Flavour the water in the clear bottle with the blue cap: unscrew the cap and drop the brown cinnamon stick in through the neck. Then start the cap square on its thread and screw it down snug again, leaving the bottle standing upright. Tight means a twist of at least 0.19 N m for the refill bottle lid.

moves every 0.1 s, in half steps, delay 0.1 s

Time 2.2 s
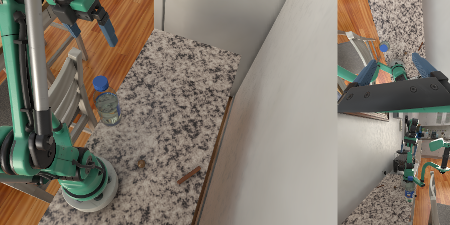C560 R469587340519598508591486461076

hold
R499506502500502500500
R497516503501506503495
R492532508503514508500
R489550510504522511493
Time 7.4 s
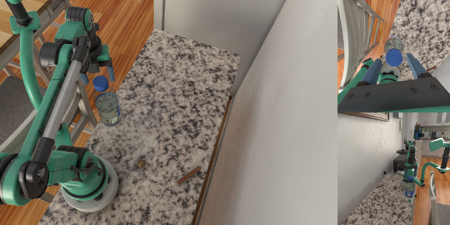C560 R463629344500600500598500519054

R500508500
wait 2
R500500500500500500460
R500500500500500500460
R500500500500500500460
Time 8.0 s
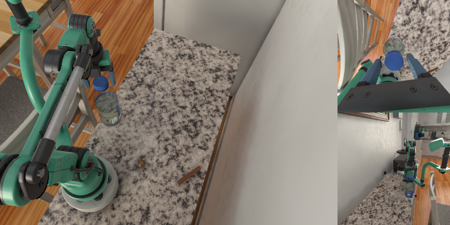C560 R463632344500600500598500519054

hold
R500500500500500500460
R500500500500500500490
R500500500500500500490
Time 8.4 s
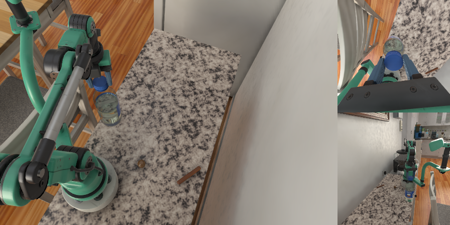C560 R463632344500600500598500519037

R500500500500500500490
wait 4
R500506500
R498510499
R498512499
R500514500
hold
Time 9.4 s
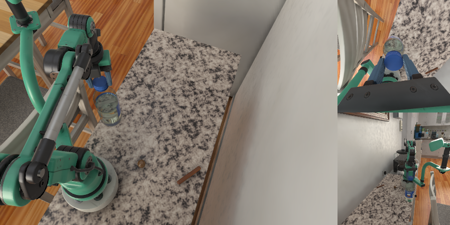C560 R463632344501600500598499519037

hold
R498514499
hold
hold
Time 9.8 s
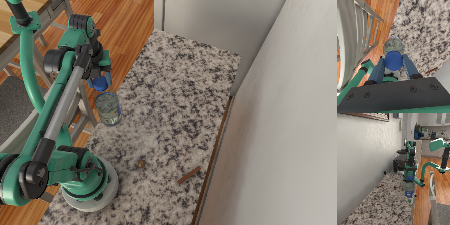C560 R463632344501600500598499519037

R501516498
hold
R501516498499494502500
R501516498499482502500
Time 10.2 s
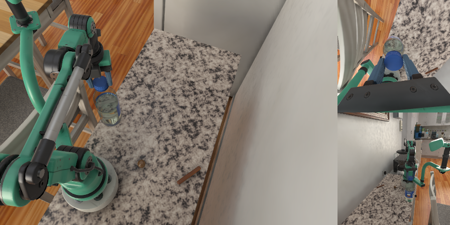C560 R463632344500600500598500519037

R501516498500464500500
R500516500500450500500
R500514500499440502500
R498514499499440502500
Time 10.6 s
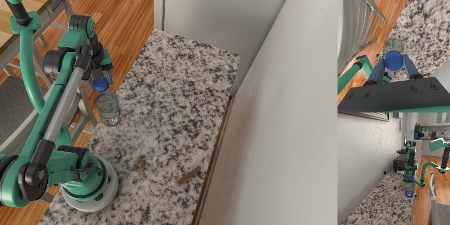C560 R463632344501600500591499541037

R498514499499460502500
R498514499499482502500
hold
hold
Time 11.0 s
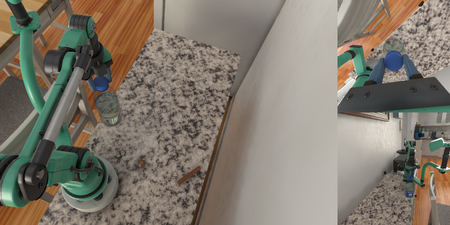C560 R463632344500600500576500565037

R500516500
hold
R500516500500492500500
R500516500500482500500
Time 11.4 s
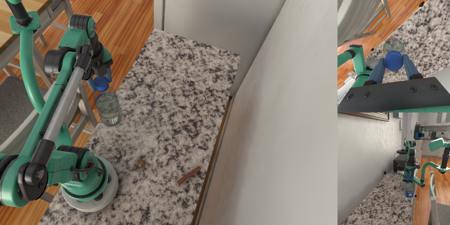C560 R463632344500600500576500565037

R500516500499464502500
R500516500499448502500
R500516500500438500500
R500516500498438499500
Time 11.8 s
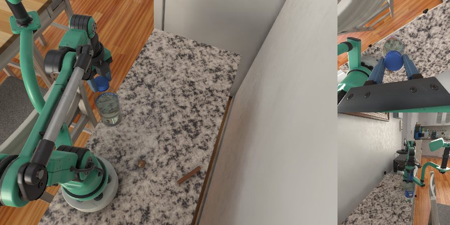C560 R463632344500600501559499581037

R500516500497458501500
hold
hold
hold
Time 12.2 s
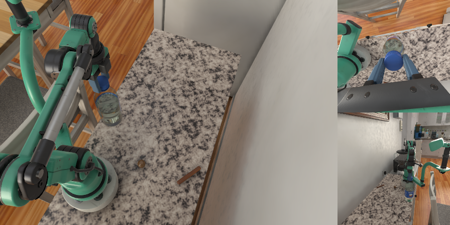C560 R463632344500600500534500594037

R498514499498456499500
R498514499498412499500
R500512500497396501500
R501510498497396501500
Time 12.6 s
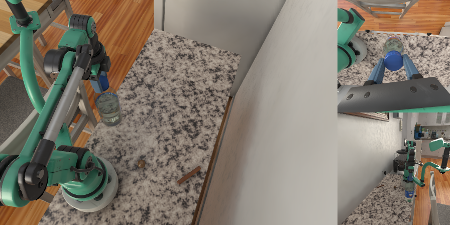C560 R463632344500600501503499600037

R501510498498394499500
R500508500498394499500
R500508500498394499500
R500508500499394497500
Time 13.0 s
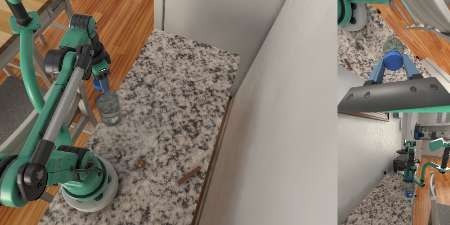C560 R463631344499600501432499573037

R500508500499392497500
R500508500499394497500
R500508500501394498500
R500508500501394498500
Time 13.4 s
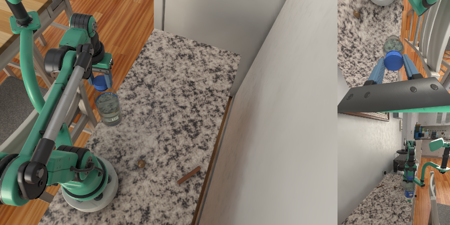C560 R463631344499600500400499504037

R502508501501394498500
R502508501501396498500
R500508500501394498500
R500508500501394498500
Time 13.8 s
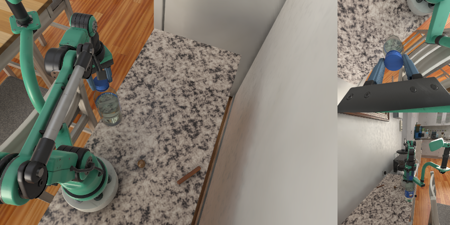C560 R463631344499600499426499433037

R500508500503392499500
R500508500502396501500
R499508502502396501500
R499508502502394501500
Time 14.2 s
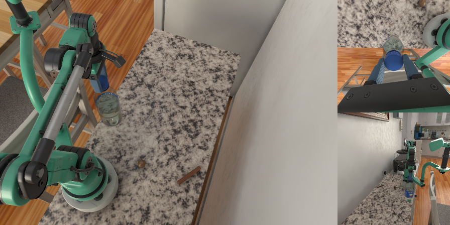C560 R463631344500600499494499400037

R499508502502392501500
R500508500502394501500
R498506499502396501500
R500506500501400503500
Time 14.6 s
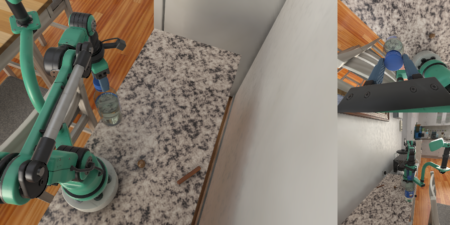C560 R463631344501600499566499425037

R500506500499436502500
R500506500500478500500
hold
hold
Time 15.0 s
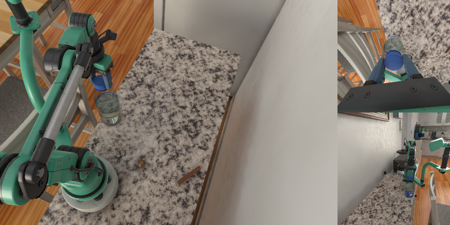C560 R463631344500600500593499463037

R500492500
R500478500
R506474501500504500500
R515478500500512500500
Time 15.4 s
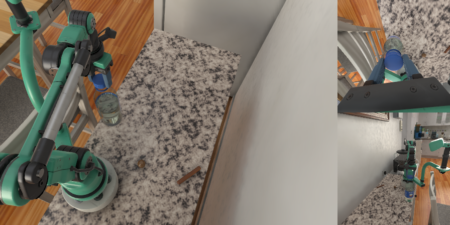C560 R463629344500600500593500463037

R530480500500522500500
R544484500500530500500
R552500501500534500500
R553520499500534500500
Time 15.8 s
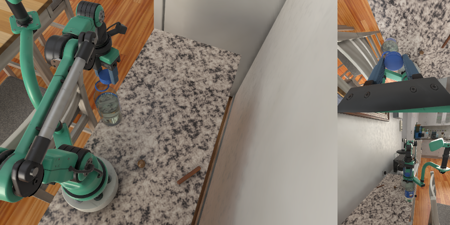C560 R469624344500600500586500450037

R551540499500536500500
R545554496501538498500
R541568496501538498500
R537578495500538500500
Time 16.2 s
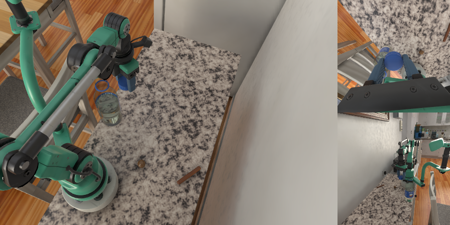C560 R480632344500600500570500428037

R533584495500536500500
R527584494498536499500
R522586495498536499500
R518590495501538498500
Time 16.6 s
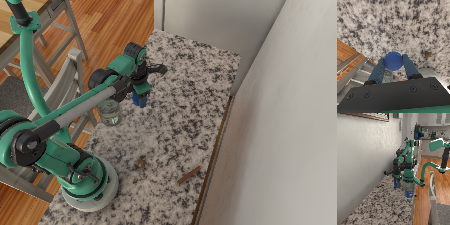C560 R488650343500600500547500412037

R513590495501536498500
R510584493500532500500
R506570496500526500500
R503556497500518500500
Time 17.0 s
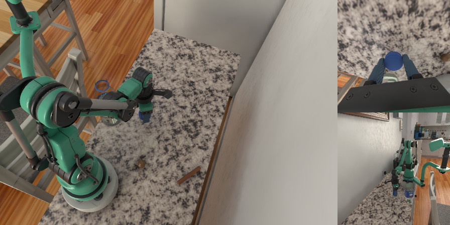C560 R491669342500600500522500402037

R501536498500510500500
R500520500500504500515
hold
R500502500
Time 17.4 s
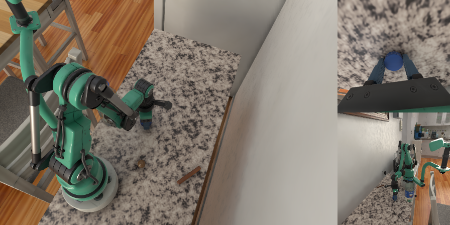C560 R491678342500600500513500401037

hold
hold
hold
hold
